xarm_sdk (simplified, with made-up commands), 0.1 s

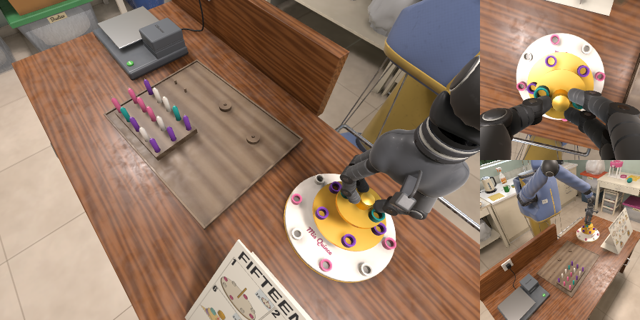R 609 164 176, -1 0 -100, 33 -94 0, 19, tips 0 -23 177, 15 21 178, -15 17 177. Camera 898 178 594, -26 -43 -86, -85 52 0
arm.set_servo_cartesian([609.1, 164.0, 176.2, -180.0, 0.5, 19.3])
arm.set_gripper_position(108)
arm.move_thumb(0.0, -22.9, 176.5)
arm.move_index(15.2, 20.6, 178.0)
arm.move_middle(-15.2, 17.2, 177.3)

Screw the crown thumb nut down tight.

arm.set_servo_cartesian([610.7, 163.8, 176.2, -180.4, 0.2, -5.5])
arm.set_gripper_position(26)
arm.move_thumb(0.0, -13.0, 173.4)
arm.move_index(15.2, 14.5, 176.4)
arm.move_middle(-15.2, 13.1, 176.0)
